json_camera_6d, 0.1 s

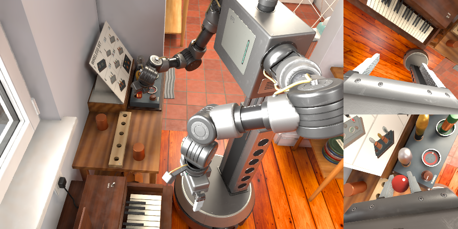R -182 -127 1533, -34 29 89, 81 -39 44, 34. L 56 227 856, -6 68 73, -28 -71 65, 110. Base. Camera 1941, 6 -69 -73
{"right": {"position": [-0.182, -0.127, 1.533], "rotation": [-0.478, -0.872, 0.104, 0.809, -0.391, 0.440], "gripper": 0.034}, "left": {"position": [0.056, 0.227, 0.856], "rotation": [-0.957, 0.164, -0.238, -0.282, -0.710, 0.646], "gripper": 0.110}, "base": [0.000, 0.000, 0.000]}

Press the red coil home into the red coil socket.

{"right": {"position": [-0.150, -0.157, 1.558], "rotation": [-0.551, -0.833, 0.050, 0.737, -0.458, 0.496], "gripper": 0.023}, "left": {"position": [0.056, 0.228, 0.856], "rotation": [-0.957, 0.164, -0.238, -0.282, -0.710, 0.646], "gripper": 0.110}, "base": [0.000, 0.000, 0.000]}
